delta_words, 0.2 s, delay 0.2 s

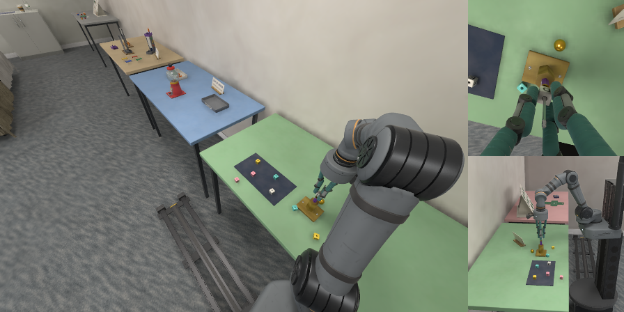R 332 598 352, 0 100 0, 99 0 14, 22. Base. Camera 732, 0 74 68, 100 0 0

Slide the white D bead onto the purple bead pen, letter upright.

R down 10 tipaway 0 close 22
